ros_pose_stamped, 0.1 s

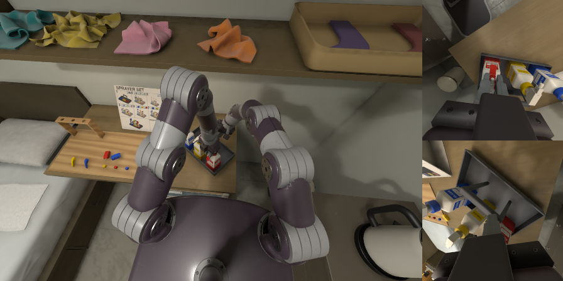R 538 33 161, -2 40 -92, 12 -91 -40, 0. L 399 62 207, -1 1 -100, 62 78 1, 15. Base. Camera 7 8 919, 55 6 -83, 11 -99 0
right_pose: {position: {x: 0.5378, y: 0.0332, z: 0.1606}, orientation: {x: -0.977, y: -0.062, z: -0.003, w: 0.204}}
right_gripper: {position: 0.0000}
left_pose: {position: {x: 0.3987, y: 0.0624, z: 0.2066}, orientation: {x: -0.330, y: -0.944, z: -0.005, w: 0.006}}
left_gripper: {position: 0.0152}
base: {forward: 0.0000, left: 0.0000, turn_left: 0.000}

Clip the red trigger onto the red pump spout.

right_pose: {position: {x: 0.5366, y: 0.0332, z: 0.1474}, orientation: {x: -0.977, y: -0.062, z: -0.004, w: 0.202}}
right_gripper: {position: 0.0003}
left_pose: {position: {x: 0.4038, y: 0.0603, z: 0.2053}, orientation: {x: -0.329, y: -0.944, z: -0.001, w: 0.008}}
left_gripper: {position: 0.0000}
base: {forward: 0.0000, left: -0.0001, turn_left: 0.000}
